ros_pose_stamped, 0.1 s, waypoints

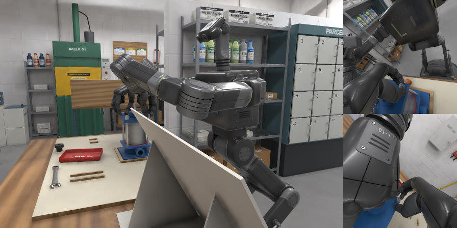R 478 -42 187, 10 2 -99, 97 24 10, 15, tips 15 31 124, 24 62 126, 6 61 125, -9 41 59, -21 39 54. L 394 46 188, -8 -7 -99, 76 64 -11, 10, tips 16 -35 124, 23 -60 125, 6 -61 125, -9 -41 58, -21 -40 52. Base. Camera 647 971 343, -35 -92 -16, -93 36 1
right_pose: {position: {x: 0.4779, y: -0.0423, z: 0.1868}, orientation: {x: 0.616, y: 0.786, z: 0.039, w: 0.033}}
right_gripper: {position: 0.0152}
right_thumb: {thumb_x: 0.0148, thumb_y: 0.0313, thumb_z: 0.1242}
right_index: {index_x: 0.0245, index_y: 0.0621, index_z: 0.1259}
right_middle: {middle_x: 0.0055, middle_y: 0.0610, middle_z: 0.1249}
right_ring: {ring_x: -0.0095, ring_y: 0.0409, ring_z: 0.0592}
right_little: {little_x: -0.0213, little_y: 0.0391, little_z: 0.0540}
left_pose: {position: {x: 0.3941, y: 0.0456, z: 0.1879}, orientation: {x: -0.423, y: -0.905, z: 0.048, w: 0.023}}
left_gripper: {position: 0.0104}
left_thumb: {thumb_x: 0.0155, thumb_y: -0.0350, thumb_z: 0.1235}
left_index: {index_x: 0.0230, index_y: -0.0596, index_z: 0.1246}
left_middle: {middle_x: 0.0058, middle_y: -0.0612, middle_z: 0.1255}
left_ring: {ring_x: -0.0094, ring_y: -0.0410, ring_z: 0.0582}
left_little: {little_x: -0.0212, little_y: -0.0404, little_z: 0.0522}
base: {forward: 0.0000, left: 0.0000, turn_left: 0.000}

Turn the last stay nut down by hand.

right_pose: {position: {x: 0.4779, y: -0.0423, z: 0.1868}, orientation: {x: 0.408, y: 0.912, z: 0.044, w: 0.018}}
right_gripper: {position: 0.0159}
right_thumb: {thumb_x: 0.0148, thumb_y: 0.0319, thumb_z: 0.1243}
right_index: {index_x: 0.0235, index_y: 0.0621, index_z: 0.1249}
right_middle: {middle_x: 0.0065, middle_y: 0.0620, middle_z: 0.1249}
right_ring: {ring_x: -0.0095, ring_y: 0.0409, ring_z: 0.0624}
right_little: {little_x: -0.0212, little_y: 0.0388, little_z: 0.0570}
left_pose: {position: {x: 0.3922, y: 0.0463, z: 0.1879}, orientation: {x: -0.193, y: -0.980, z: 0.051, w: 0.012}}
left_gripper: {position: 0.0109}
left_thumb: {thumb_x: 0.0156, thumb_y: -0.0350, thumb_z: 0.1235}
left_index: {index_x: 0.0230, index_y: -0.0591, index_z: 0.1246}
left_middle: {middle_x: 0.0058, middle_y: -0.0601, middle_z: 0.1256}
left_ring: {ring_x: -0.0094, ring_y: -0.0410, ring_z: 0.0583}
left_little: {little_x: -0.0209, little_y: -0.0404, little_z: 0.0521}
base: {forward: 0.0001, left: 0.0002, turn_left: 0.000}
